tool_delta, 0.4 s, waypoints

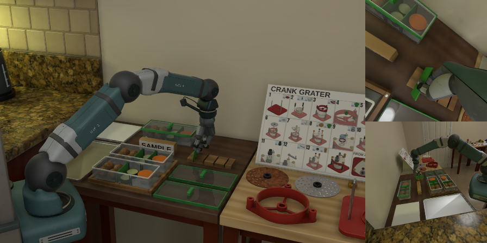R 56 750 1556, -33 80 -51, 43 60 67, 0, tips 35 55 113, 20 47 120, 5 40 64. Base. Camera 797, 0 38 93, 100 1 0

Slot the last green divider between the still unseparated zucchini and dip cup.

R508445474498500500500t494499501i501500500m500500500 B500500500
